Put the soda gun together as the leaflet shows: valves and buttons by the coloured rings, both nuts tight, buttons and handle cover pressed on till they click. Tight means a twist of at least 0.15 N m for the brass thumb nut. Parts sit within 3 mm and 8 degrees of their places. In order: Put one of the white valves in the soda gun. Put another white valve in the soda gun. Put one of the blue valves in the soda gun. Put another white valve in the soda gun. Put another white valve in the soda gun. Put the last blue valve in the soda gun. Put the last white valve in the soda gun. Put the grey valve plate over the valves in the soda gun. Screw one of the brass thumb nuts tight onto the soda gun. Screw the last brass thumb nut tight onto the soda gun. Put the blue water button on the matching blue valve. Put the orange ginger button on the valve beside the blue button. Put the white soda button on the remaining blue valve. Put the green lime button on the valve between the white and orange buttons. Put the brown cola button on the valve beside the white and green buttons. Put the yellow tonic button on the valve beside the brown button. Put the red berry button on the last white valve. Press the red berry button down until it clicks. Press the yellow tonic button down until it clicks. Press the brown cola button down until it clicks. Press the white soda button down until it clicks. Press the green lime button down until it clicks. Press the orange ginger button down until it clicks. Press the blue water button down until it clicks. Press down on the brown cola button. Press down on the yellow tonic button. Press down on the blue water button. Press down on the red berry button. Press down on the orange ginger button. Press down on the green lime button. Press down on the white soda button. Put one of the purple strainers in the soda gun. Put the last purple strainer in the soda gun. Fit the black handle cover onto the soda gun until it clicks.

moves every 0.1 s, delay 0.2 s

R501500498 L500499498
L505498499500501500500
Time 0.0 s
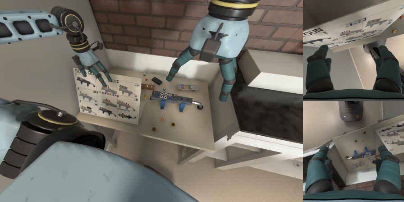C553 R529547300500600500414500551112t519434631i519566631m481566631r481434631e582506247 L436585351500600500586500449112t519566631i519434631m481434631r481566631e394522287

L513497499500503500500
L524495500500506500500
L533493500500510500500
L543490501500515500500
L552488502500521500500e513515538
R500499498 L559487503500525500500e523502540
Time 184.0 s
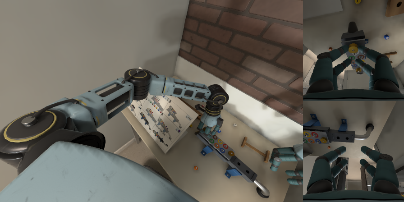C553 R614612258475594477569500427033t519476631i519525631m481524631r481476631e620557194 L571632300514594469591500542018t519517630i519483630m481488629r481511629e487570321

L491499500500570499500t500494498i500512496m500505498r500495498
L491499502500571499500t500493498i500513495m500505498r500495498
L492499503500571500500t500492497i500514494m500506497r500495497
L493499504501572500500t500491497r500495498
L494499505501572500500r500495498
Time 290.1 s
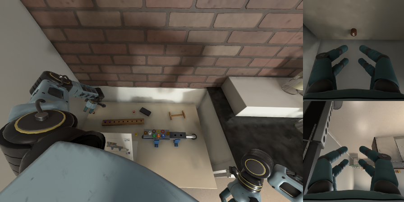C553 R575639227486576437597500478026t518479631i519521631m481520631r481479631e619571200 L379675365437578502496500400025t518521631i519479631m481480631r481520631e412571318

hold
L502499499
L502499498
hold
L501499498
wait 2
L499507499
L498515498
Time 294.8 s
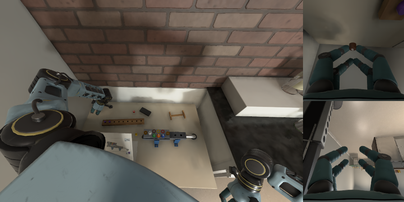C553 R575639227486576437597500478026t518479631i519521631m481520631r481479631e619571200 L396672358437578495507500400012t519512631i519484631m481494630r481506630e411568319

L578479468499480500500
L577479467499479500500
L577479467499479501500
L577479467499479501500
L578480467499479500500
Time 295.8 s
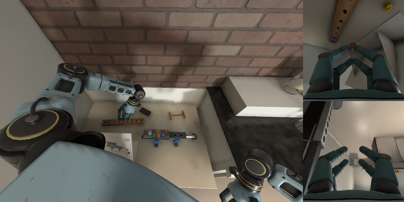C553 R575639227486576437597500478026t518479631i519521631m481520631r481479631e618570200 L453657334447578467554500416012t519512631i519484631m481494630r481506630e426568327

L580494467500483500500
L577497468500484499500
L570498470499487499500
L560499473499489499500
L548500479499492499500
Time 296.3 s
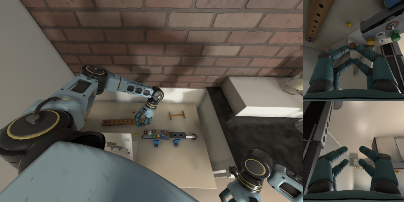C553 R575639227486576437597500478026t518479631i519521631m481520631r481479631e618571200 L486654321457578454573501432012t519512631i519484631m481494630r481506630e443573331

L536500484500494499500
L522500490
L511500494t500497499i500506498m500504498r500496498
Lt500498500i500504499m500502499r500498499
hold
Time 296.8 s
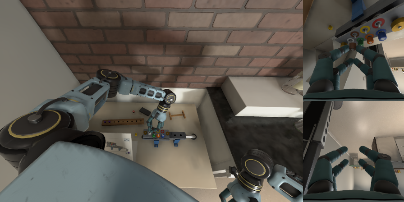C553 R574639227486576437597500478026t518479631i519521631m481520631r481479631e618571200 L502654314461577450579500439012t519512631i519484631m481494630r481506630e455576330

Lt500498499r500497499
hold
hold
hold
L498499500
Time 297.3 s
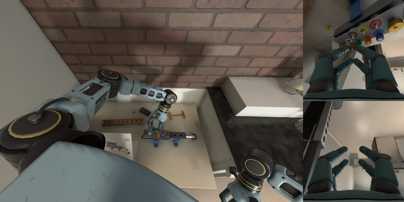C553 R575639227486576437597500478026t518479631i519521631m481520631r481479631e618571200 L503654313462578450580500439013t519513631i519483631m481493630r481507630e456577330

L497500500
hold
L498500499
hold
hold
L499504499499500500500
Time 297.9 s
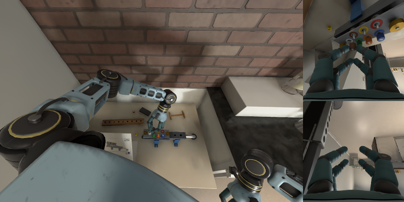C553 R575639227486576437597500478026t518479631i519521631m481520631r481479631e618571200 L502654313462578450580500439013t519513631i519483631m481493630r481506630e456577330

L499509498498500501500
L499513498
L499514498
L499513499499500500500
L499510499
hold
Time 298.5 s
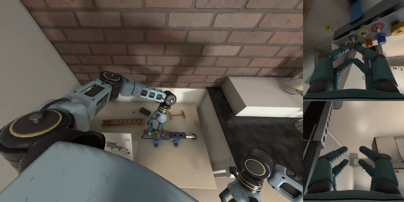C553 R575639227486576437597500478026t518479631i519521631m481520631r481479631e618571200 L502657313461576448580500439013t519513631i519483631m481493630r481506630e457579329

L498503500
hold
hold
hold
Lt500496498m500504498r500496498
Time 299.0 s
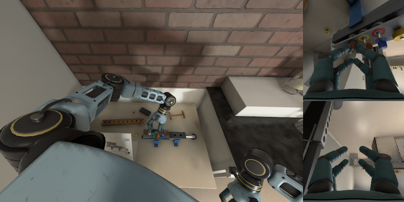C553 R575639227486576437597500478026t518479631i519521631m481520631r481479631e618571200 L502660313461576448580499439013t518513631i519484631m481493630r481506630e458580328

Lt500498499i500502499m500502499r500498499
Lt500500501i500499500m500499500r500500501
Lt500502500i500498500m500498500r500502500
L499500499t500504500i500495500m500496500r500504500
Lt500508499i500492500m500488500r500512499
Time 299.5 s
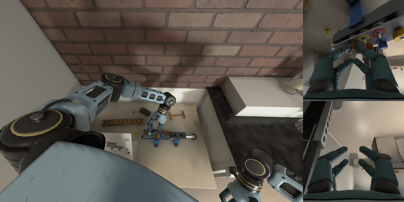C553 R575639227486576437597500478026t518479631i519521631m481520631r481479631e618571200 L502660313461576448580499439014t518514631i519484631m481492630r481507631e458580328

Lt500508500i500496501r500512501
L499499499t500503500i500499500r500510500
Li500501500
Lm500498500
Lr500501500
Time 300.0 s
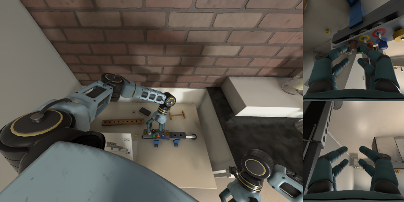C553 R575639227486576437597500478026t518479631i519521631m481520631r481479631e618571200 L502660313461576448580499439028t518522631i519478631m481481630r481519631e458580328

hold
L499499499
L499494499
L499486499500499500500
L497477500500495500500
L494470500500488500500
L486471501500480500500
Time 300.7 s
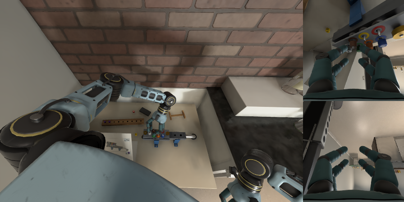C553 R575639227486576437597500478026t518479631i519521631m481520631r481479631e618571200 L502659313461576448580499440026t518521631i519479631m481480631r481521631e458579328

L474478502500471500500
L463487503500463500500
L455494504500456500500e423484489
L454502504500452501500
L457512503500450501500
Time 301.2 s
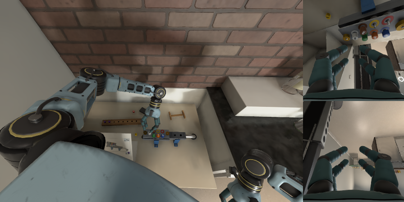C553 R574639227486576437597500478026t518479631i519521631m481520631r481479631e618571199 L496649314477577440593499463026t518521631i519479631m481480631r481521631e442574330

L463523503500449501500
L470532503500449501500
L476538503501451501500
L481541502501454501500
L484541502501460501500
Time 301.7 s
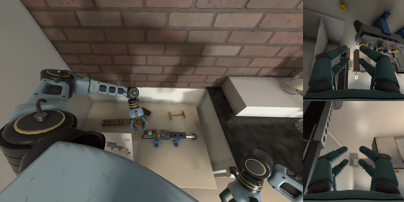C553 R575639227486576437597500478026t518479631i519521631m481520631r481479631e619570200 L482656315522577440594500535026t518521631i519479631m481480631r481521631e415569322

L487539502501466500500
L489534501501474500500
L492528501501481500500
L494520500501488500500
L496512500501493501500
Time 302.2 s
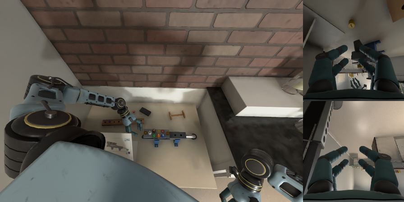C553 R575639227486576437597500478026t518479631i519521631m481520631r481479631e619571200 L477671317547577457566501575026t518521631i519479631m481480631r481521631e407571315

L498505499
hold
hold
hold
hold
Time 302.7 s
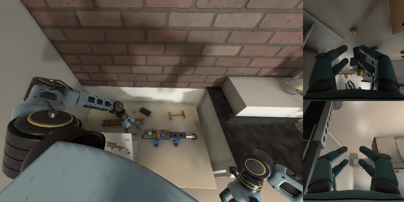C553 R575639227486576437597500478026t518479631i519521631m481520631r481479631e619571200 L476675317550578462560501580026t518521631i519479631m481480631r481521631e407572314

hold
L501499499
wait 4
L499508498
L499515498500500499500
L498521498
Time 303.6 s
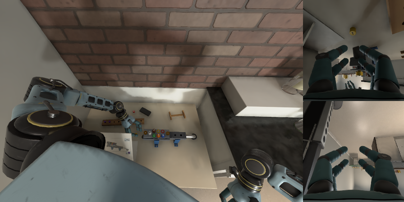C553 R575639227486576437597500478026t518479631i519521631m481520631r481479631e619571200 L476675317550578462560501580026t518521631i519479631m481480631r481521631e407572314

L498522499
L498521499
L499518499
L499514499
L500511499
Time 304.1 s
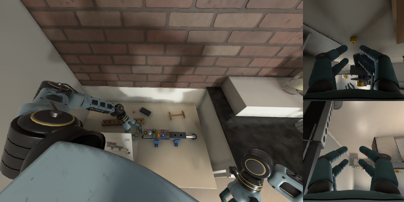C553 R575639227486576437597500478026t518479631i519521631m481520631r481479631e619571200 L475683317551577462560500580026t518521631i519479631m481480631r481521631e410577314

hold
hold
L500501499
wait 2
Lt500496500i500504500m500504500r500496500
hold
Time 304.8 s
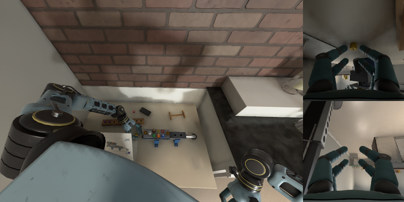C553 R575639227486576437597500478026t518479631i519521631m481520631r481479631e619571200 L475686317551578462560500580026t518521631i519479631m481480631r481521631e412580315

Lt500496500r500496500
Lt500496500i500504500m500504500r500496500
Lt500496500i500505500r500496500
Lt500496500m500504500r500496500
Lt500496500i500505500m500504500r500496500
Lt500496500i500505500r500496500
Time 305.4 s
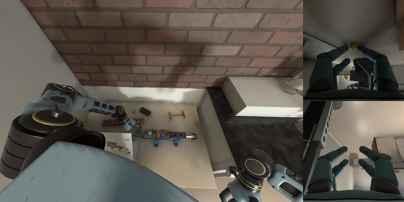C553 R575639227486576437597500478026t518479631i519521631m481520631r481479631e619571200 L475686317550578462560500580018t518515631i519481631m481485631r481515631e412580315

Lt500495500i500505500m500504500r500496500
Lt500501500i500501499r500496500
Lm500504501r500496501
Li500501499m500504500r500496500
Lm500504500r500496500
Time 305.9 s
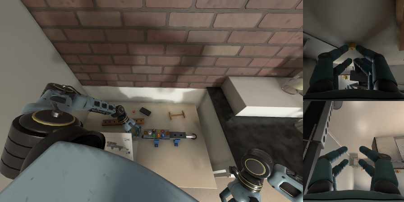C553 R575639227486576437597500478026t518479631i519521631m481520631r481479631e619571200 L475686318550578462560501580013t518511631i519482632m481490631r481510631e412580315

Lt500499500m500501499r500498499
Lt500496498i500507498m500506497r500494497
Lt500493498i500511497m500509496r500490495
Lm500509496
hold
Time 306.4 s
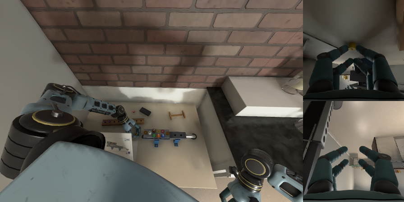C553 R575639227486576437597500478026t518479631i519521631m481520631r481479631e619571200 L475686317550578462560500580013t518511630i519482631m481493630r481506631e412580315

hold
L500493499
L500484500
L501470504t500496498i500508497m500507497r500493497
L501458509t500498499i500505498m500504498r500496498
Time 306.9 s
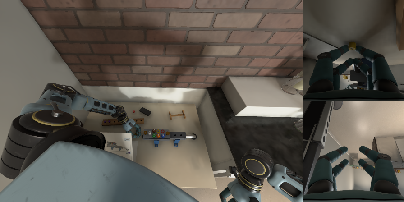C553 R575639227486576437597500478026t518479631i519521631m481520631r481479631e619571200 L475685317550578462560500580011t518510631i519483631m481494630r481505630e412580314

L504446518i500504499m500503499
L508439527500501500500m500504498
L518439531500507500500t500497499i500506498m500505498r500494498e500478508
L529445530500515500500t500496499i500507498m500506498e514489516
L538458522500527500500i500508497m500507497r500493497e532501526
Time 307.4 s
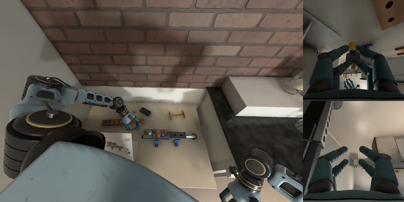C553 R575639227486576437597500478026t518479631i519521631m481520631r481479631e619571200 L477668323550578462560500580012t518511631i519482631m481493630r481506630e406571314

L542472513499538500500t500495498i500509497m500508496r500492496e549512532
L541484504500545500500m500509496r500491496e561516534
L539492499500549500500t500496498i500506498m500506497r500494497
L537496495500551500500i500507498
L536498492500552500500i500508498m500507497r500492497
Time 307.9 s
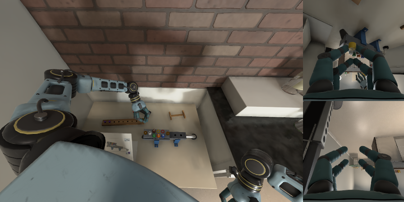C553 R575639227486576437597500478026t518479631i519521631m481520631r481479631e619571200 L491655330531578445587500549011t518511630i519483631m481493630r481505631e417570322

L534498488500553500500t500495498i500509497m500509496r500491496
L533498484501552500500
L529499479501551500500
L525499475501548500500
L519499472501542500500
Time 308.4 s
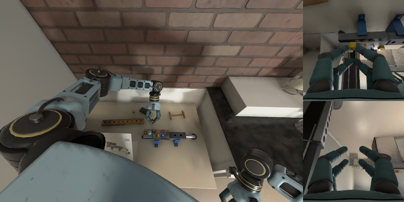C553 R575639227486576437597500478026t518479631i519521631m481520631r481479631e618571199 L502654326492577437599500488011t518511630i519483631m481493630r481505631e446576330

L513499471500535500500
L508499473500527500500t500497499i500506498m500506498r500495497
L504500477500520500500t500498500i500504499m500504499r500497499
L501500485
hold
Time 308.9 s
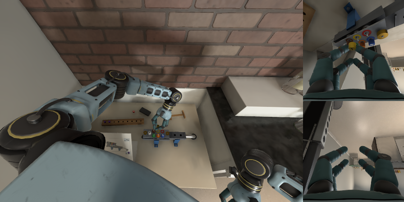C553 R574639227486576437597500478026t518479631i519521631m481520631r481479631e618571200 L509654316459578452576500435012t518511630i519483631m481493630r481505631e463577329

Lr500496498
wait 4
L498500499
hold
hold
hold
L498505498
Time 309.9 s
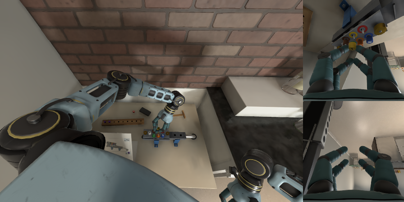C553 R575639227486576437597500478026t518479631i519521631m481520631r481479631e618571200 L509654313456578455571500430012t518512631i519483631m481493631r481506631e466577328

L498510496
L498513496
L498513497
L498511499
L498509499
hold
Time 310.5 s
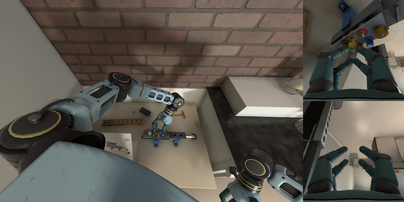C553 R575639227486576437597500478026t518479631i519521631m481520631r481479631e618571200 L509658312456578455571500430012t518512631i519483631m481493631r481506631e466579327

L499503499
hold
hold
hold
Li500502499m500503499r500497499
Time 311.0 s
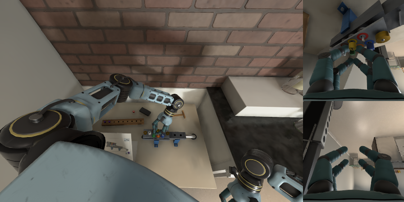C553 R574639227486576437597500478026t518479631i519521631m481520631r481479631e618571200 L509660312456578455571500430012t518512631i519483631m481493631r481506631e467580326

Lt500499500i500501500m500501500r500499500
Lt500501500i500499500m500499500r500501500
Lt500504500i500497500m500497500r500503500
Lt500505500i500495500m500495500r500505500
Lt500509500i500489500m500488500r500513500
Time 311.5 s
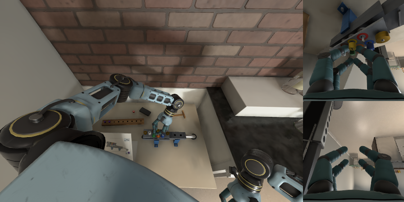C553 R575639227486576437597500478026t518479631i519521631m481520631r481479631e618571200 L509660313456578455571500430013t518512631i519483631m481493631r481507631e467580326

Lt500506500i500488500m500489500
Li500489500
Li500499500
Li500506500m500498500
Lt501500500i500509500
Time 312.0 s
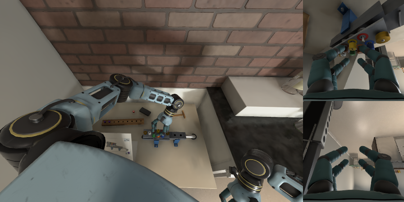C553 R574639227486576437597500478026t518479631i519521631m481520631r481479631e618571199 L509660312456578455571500430032t518521631i519473631m481482631r481518631e467580326

hold
hold
L498499499i500503500
L498497499
L498491499
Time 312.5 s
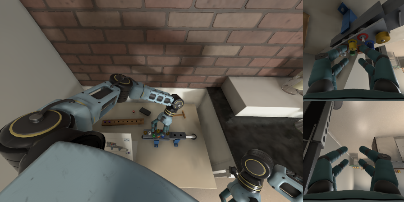C553 R575639227486576437597500478026t518479631i519521631m481520631r481479631e618571199 L509660312456578455571500430027t519521631i519478631m481479631r481520631e467580326

L497483500500501500500
L490479508501504499500
L481479518501507499500e486482510
L471489530502512497500
L462502540503516497500i500499500
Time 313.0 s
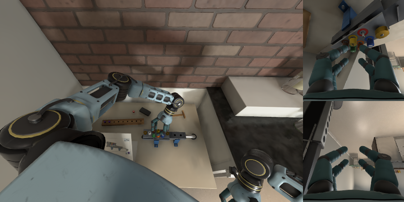C553 R574639227486576437597500478026t518479631i519521631m481520631r481479631e618571200 L508656313455578456570500429025t519521631i519480631m481479631r481520631e465578328

L455514547504521495500
L450522552504525494500
L448525554504528493500
L448527555504529493500
L448527555504530492500
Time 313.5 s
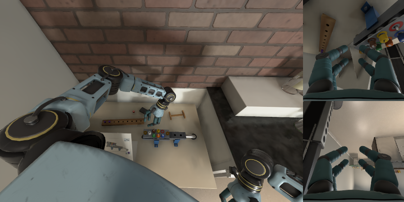C553 R575639227486576437597500478026t518479631i519521631m481520631r481479631e618570199 L495657328452582469554500416025t519521631i519479631m481479631r481520631e457573331

L449527555503529492500
L451527553503527493500
L454525550502524493500
L459522544502520494500
L465518538501516495500
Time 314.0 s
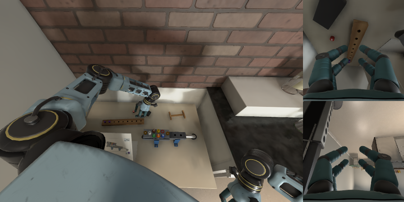C553 R575639227486576437597500478026t518479631i519521631m481520631r481479631e618570199 L477666348452587489522499402026t519521631i519479631m481479631r481520631e446572331

L472515530501511497500
L478511522501508498500
L486507514
hold
hold
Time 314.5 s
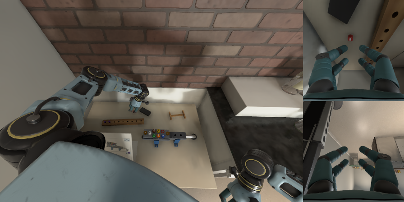C553 R575639227486576437597500478026t518479631i519521631m481520631r481479631e618570199 L463675365457590500498499400026t519521631i519479631m481479631r481520631e441574330

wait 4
L500499499
L501499499
hold
hold
hold
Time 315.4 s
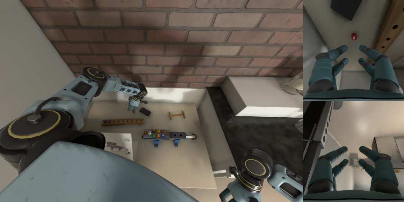C553 R575639227486576437597500478026t518479631i519521631m481520631r481479631e618570199 L461676367458591502496500400026t519521631i519479631m481479631r481520631e441574330

hold
L498510498
L496519497
L496526497
L497526498
L498522499
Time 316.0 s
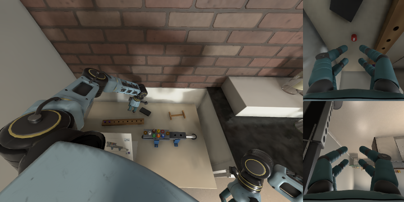C553 R575639227486576437597500478026t518479631i519521631m481520631r481479631e618570199 L461678367458591502496500400026t519521631i519479631m481479631r481520631e442576329

L499517498
L500510499
hold
hold
hold
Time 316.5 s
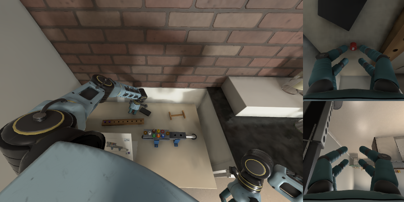C553 R575639227486576437597500478026t518479631i519521631m481520631r481479631e618570199 L460687367458591502496500400026t519521631i519479631m481479631r481520631e446582327

Lt500501500
hold
Lt500495500i500504500m500505500r500495500
Lt500496500
L499501499t500495500i500504500m500505500r500495500
Lt500495500i500504500m500505500r500495500
